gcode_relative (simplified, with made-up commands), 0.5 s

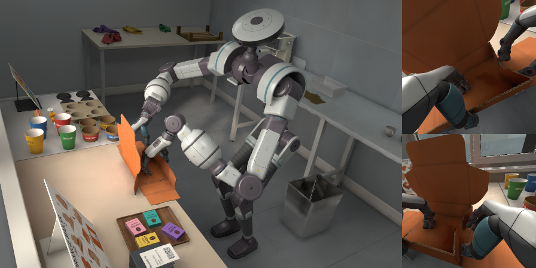R 650 -142 789, 4 57 -82, 100 -7 0, 48, tips 22 24 154, 30 92 155, 6 93 155. L 629 22 782, -20 -1 -98, -98 1 20, 69, tips 21 -15 153, 30 -105 155, 6 -103 155. Base. Camera 1297 1310 1784, -50 -72 -48, -85 52 11

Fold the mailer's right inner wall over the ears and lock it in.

T1 G91 G1 X-41.6 Y-61.5 Z0.2 A6.8 B-3.4 C-8.7 S48.3
T1 M100 (thumb) -1.2 0.4 0.0
T2 G91 G1 X0.0 Y0.0 Z0.0 A0.0 B0.0 C0.0 S41.3
T2 M100 (thumb) 0.7 -15.5 -1.3
T2 M100 (index) -2.2 26.3 -0.2
T2 M100 (middle) 0.1 9.8 -2.0
M100 (base) -0.1 -0.2 0.0
